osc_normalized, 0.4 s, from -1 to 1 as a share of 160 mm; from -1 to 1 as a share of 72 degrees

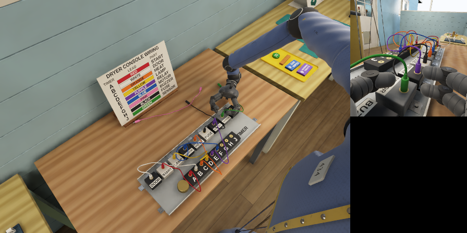R 477 -527 61, -13 98 -13, 99 14 3, 40, tips 0 -32 159, 15 30 160, -15 30 160. Base. Camera 307 243 1031, 31 -52 -80, -87 -49 -2

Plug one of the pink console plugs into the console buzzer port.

[0.298, -0.222, 0.253, -0.082, -0.010, -0.001, 0.48, 0.000, 0.000, 0.000, 0.000, 0.000, 0.000, 0.000, 0.000, 0.000, -0.001, 0.000, -0.001]
